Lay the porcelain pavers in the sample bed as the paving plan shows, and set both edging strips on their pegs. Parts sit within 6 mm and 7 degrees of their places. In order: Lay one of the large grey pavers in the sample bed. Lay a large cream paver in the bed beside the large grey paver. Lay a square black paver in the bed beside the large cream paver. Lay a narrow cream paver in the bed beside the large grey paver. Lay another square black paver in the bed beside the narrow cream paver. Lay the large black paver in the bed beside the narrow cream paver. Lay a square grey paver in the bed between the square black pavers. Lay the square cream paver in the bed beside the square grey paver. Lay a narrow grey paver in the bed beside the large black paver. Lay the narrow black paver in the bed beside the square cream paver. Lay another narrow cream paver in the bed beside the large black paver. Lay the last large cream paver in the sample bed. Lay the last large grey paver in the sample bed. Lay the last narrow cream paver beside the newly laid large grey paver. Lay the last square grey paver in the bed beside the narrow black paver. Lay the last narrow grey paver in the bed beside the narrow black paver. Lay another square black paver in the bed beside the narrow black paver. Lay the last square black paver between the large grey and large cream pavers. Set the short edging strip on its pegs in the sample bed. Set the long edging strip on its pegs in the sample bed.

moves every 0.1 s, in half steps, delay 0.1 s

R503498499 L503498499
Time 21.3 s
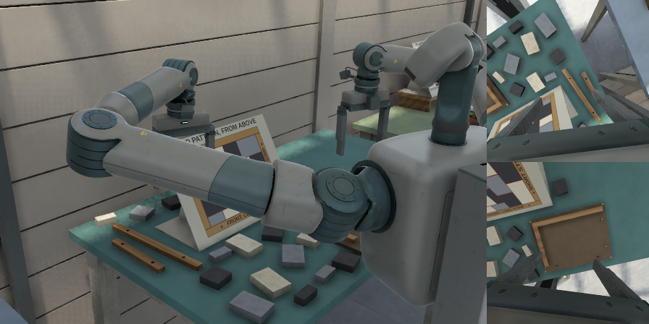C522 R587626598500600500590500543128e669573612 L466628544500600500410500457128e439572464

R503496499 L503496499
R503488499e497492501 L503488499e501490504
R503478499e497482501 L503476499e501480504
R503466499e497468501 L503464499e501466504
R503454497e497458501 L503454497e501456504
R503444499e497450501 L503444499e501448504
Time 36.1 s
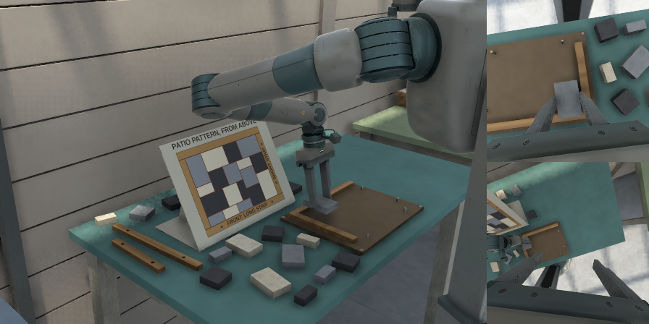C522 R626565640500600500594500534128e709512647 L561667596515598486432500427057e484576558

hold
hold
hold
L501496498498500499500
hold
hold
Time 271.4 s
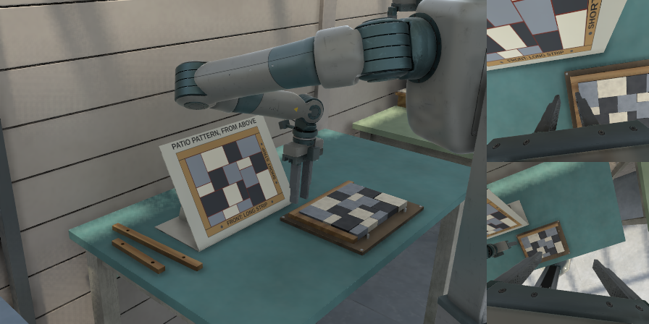C522 R626565640500600500594500534128e709512647 L541660584497600497568505573037e474566545

L384490415e453450338
L384492415503500497500e466448341
L384492417
L383494419
L382496423
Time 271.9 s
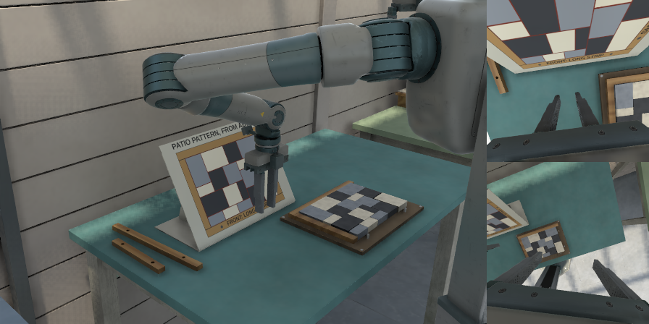C522 R626565640500600500594500534128e709512647 L516658567500600500568500573037e464555510

L381498425
L381500427
L378504428
L376506429
L374510435
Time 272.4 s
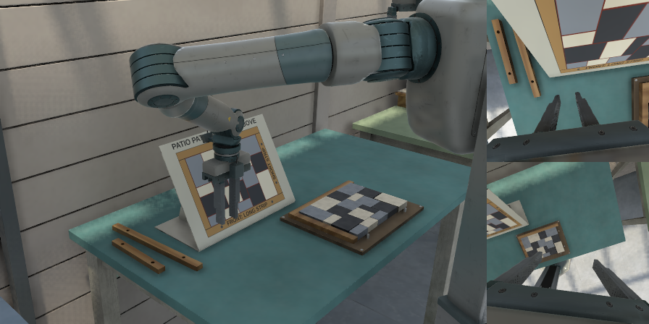C522 R626565640500600500594500534128e709512647 L490658551500600500568500573037e465546483

L372512441
L370512446
L368512454
L366508472
L369506496
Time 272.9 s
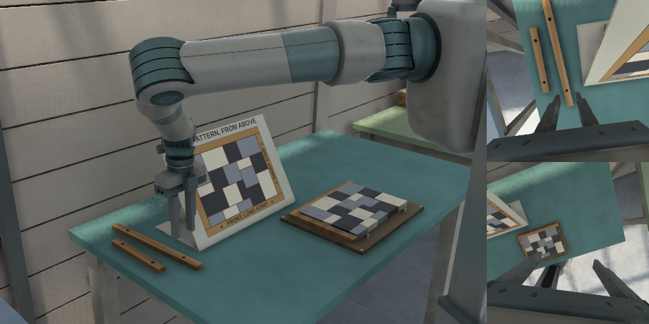C522 R626565640500600500594500534128e709512647 L462661539501600500568500573037e468542471

L378514520
L395526534
L422534536
L447534527501500503500e487522561
L474522515
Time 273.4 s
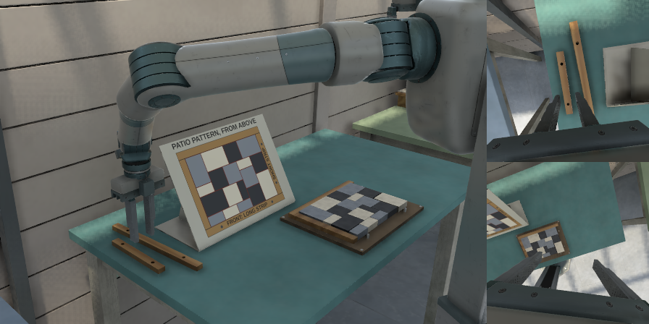C522 R626565640500600500594500534128e709512647 L437666542501600500568500573037e465546480

L490510505
hold
hold
hold
hold
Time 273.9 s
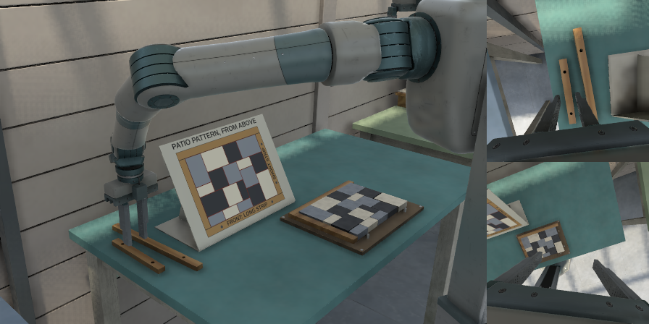C522 R626565639500600500594500534128e709512647 L433669544500600500568500573037e465547485

hold
hold
hold
L506494500
hold
hold
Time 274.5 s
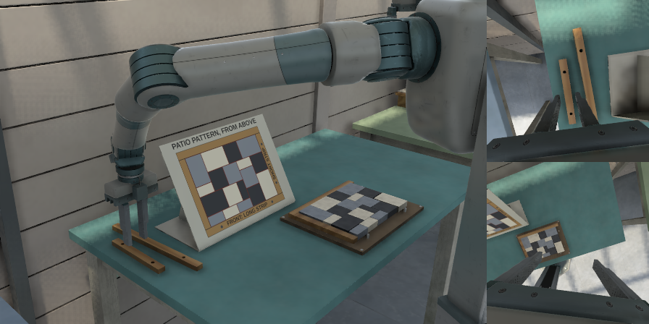C522 R626565640500600500594500534128e709512647 L434669544500600500568500573037e465547485

hold
L504518499
L506538500
L507550498
L504546499
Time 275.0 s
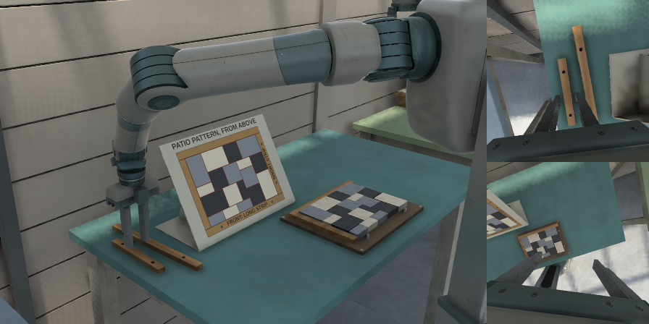C522 R626565640500600500594500534128e709512647 L434673544500600500568500573037e464548486

L503532499
L503520499
L503508499
hold
hold
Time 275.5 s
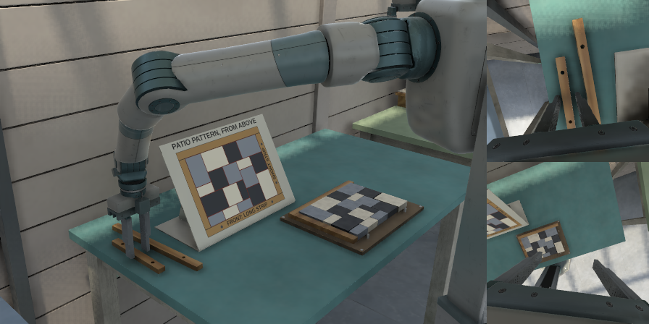C522 R626565640500600500594500534128e709512647 L434679544500600500568500573037e464552490

L503498499500500500462
hold
hold
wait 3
L504472499
L507446498500504500500
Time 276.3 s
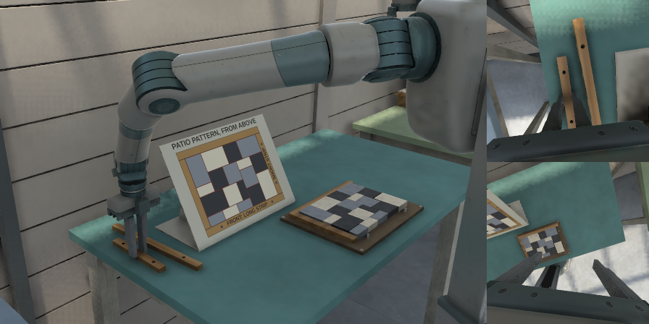C522 R626565640500600500594500534128e709512647 L434679544500600500568500573021e464552490

L514428488500514500500
L532432472500524500500
L554448450500534500500
L575464429500542500500
L587476416500546500500
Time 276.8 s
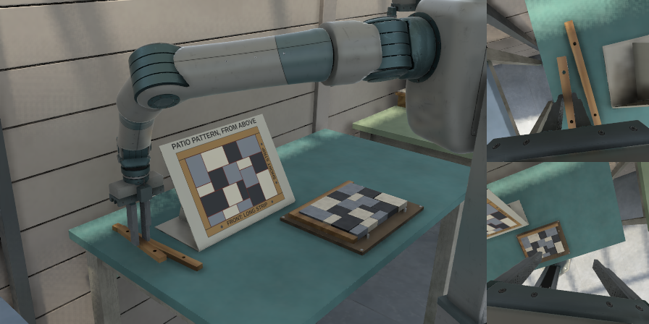C522 R626565640500600500594500534128e709512647 L438668541500600500576500565021e466546480

L592482409501548498500e532468412
L592484407501548498500e533470416
L595484411499548497500e532470418
L604484430498548499500e529478436
L616484457498550499500
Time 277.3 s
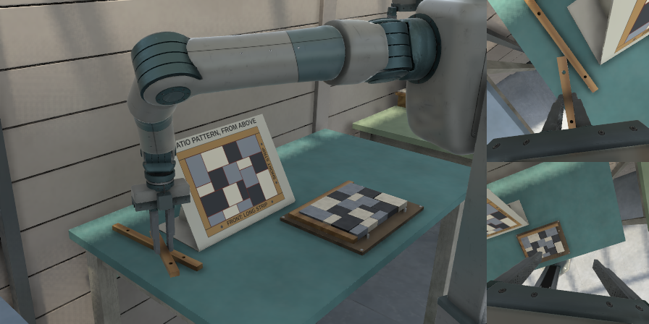C522 R626565639500600500594500534128e709512647 L456664522499600500594501535021e472538461

L621486496501550498500
L622486526501550498500
L615486553501548498500
L610488570500548500500
L602488581498548499500
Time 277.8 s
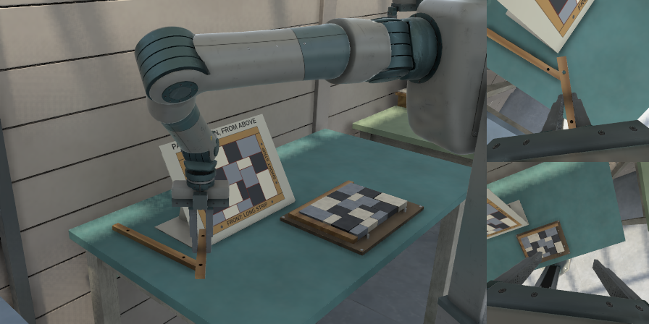C522 R626565639500600500594500534128e709512647 L481661521500600500600500499021e473537458

L599490586500548500500
L596488589501548498500
L595490591501548498500
L594488593501548498500
L594490593500548500500e476546635
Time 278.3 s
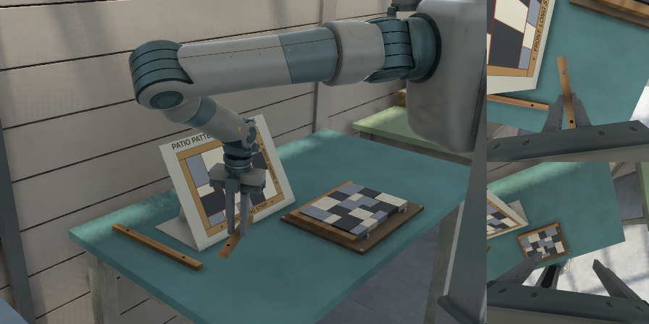C522 R626565640500600500594500534128e709512647 L501659539500600500593500464021e466546477

L593490592500548500500e483540646
L593490592500550500500
L593488592500550500500
L594488593500550500500
L594490593502548501500
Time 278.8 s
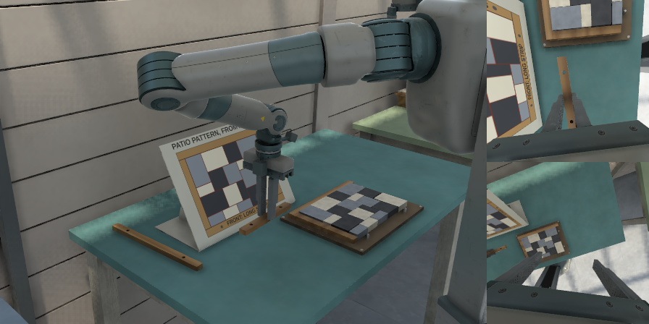C522 R626565640500600500594500534128e709512647 L520657559500600500575500433021e464555507

L595492591503548499500e533526655
L596494589503548499500
L596494587501548498500
L596496587500548500500
L599498586500548500500
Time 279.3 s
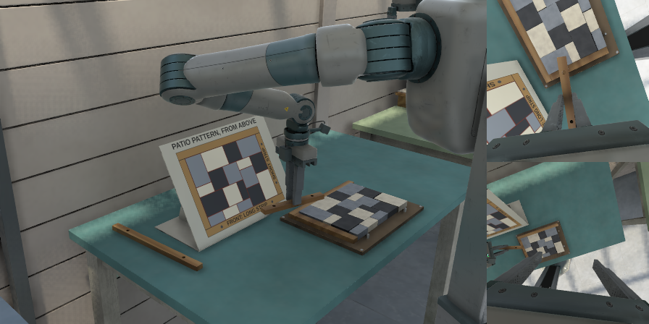C522 R626565640500600500594500534128e709512647 L540656578500600500546500411021e470561539

L599500584500550500500e576506639
L602502583502550501500
L602502581502550501500
L603506579503548499500
L604508575501548498500
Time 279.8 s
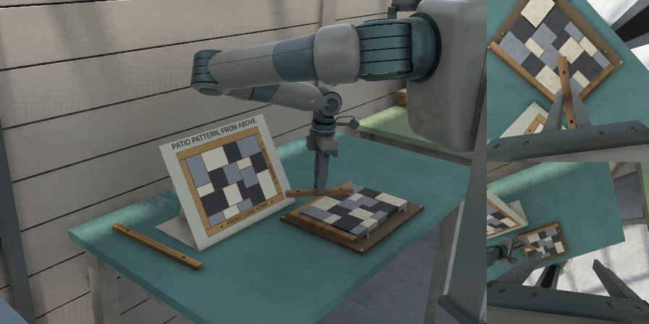C522 R626565640500600500594500534128e709511647 L561657597500600500512500401021e486563568

L604510575501548498500
L607512574500548500500e605502594
L607512574502548501500
L607514572502548501500
L606514569503550499500
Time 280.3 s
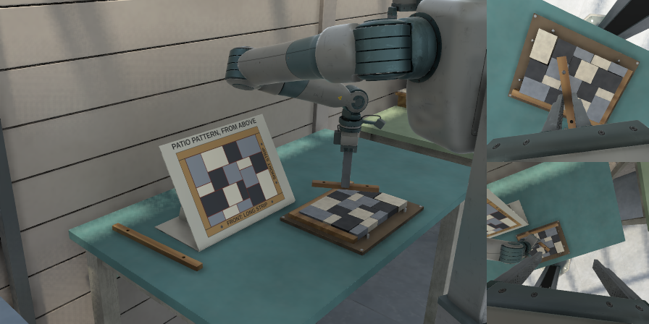C522 R626565640500600500594500534128e709511647 L583659613500600499476499403021e507564588

L606514569503550499500
L604514569503548499500
L601518565503546499500
L594520561501542498500
L573524548501532498500
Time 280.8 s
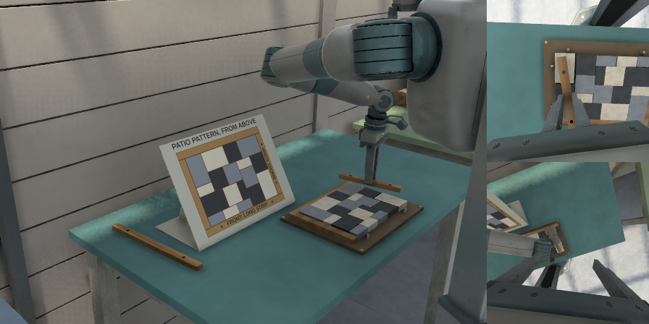C522 R626565640500600500594500534128e709511647 L606663628500600500444500417021e531566601

L550524533503520499500
L526518517
hold
hold
hold
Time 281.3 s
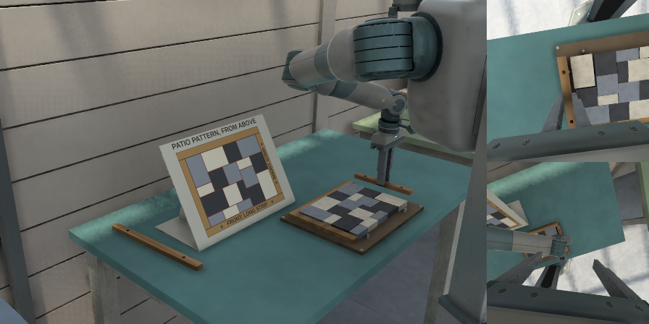C522 R626565640500600500594500534128e709511647 L617668636501600500432501427021e543569604

hold
L499498496499500502500
hold
hold
hold
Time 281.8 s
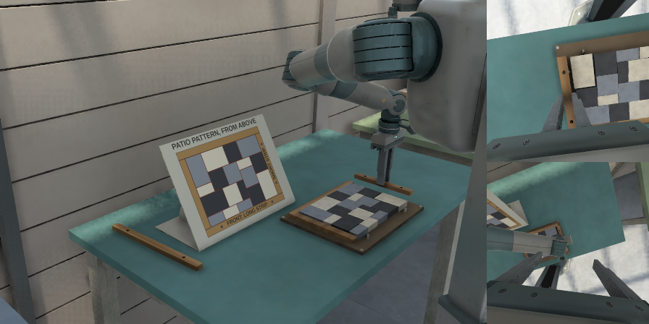C522 R626565640500600500594500534128e709511647 L617668635500600500432500427021e544569604

hold
hold
L497498497
L495498496
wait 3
L494510498
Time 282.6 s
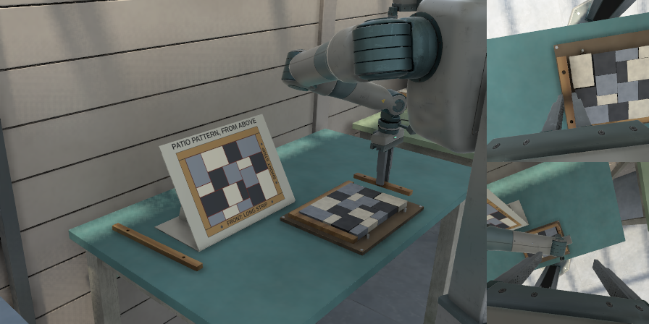C522 R626565640500600500594500534128e709511647 L616668635500600500432500427021e543569604

L490522497
L489524494
L490516491
L493506489
L493502489
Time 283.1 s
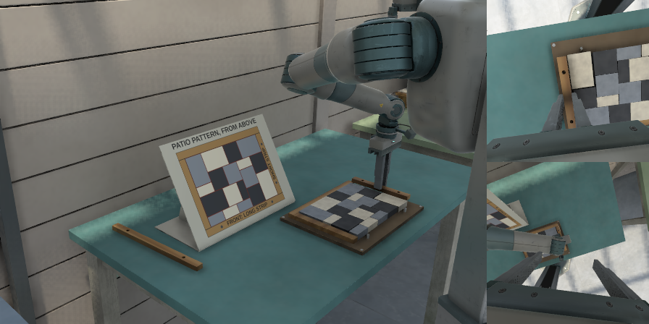C522 R626565640500600500594500534128e709511647 L615671635500600500432500427021e543571604

hold
L495498494
L499498497
hold
L500502500
L501504498
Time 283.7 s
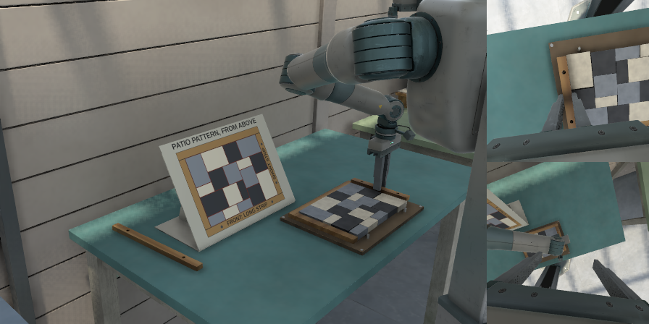C522 R626565640500600500594500534128e709511647 L614672634500600500432500427021e542572603

L501506498
L501506498
hold
L499506497
hold
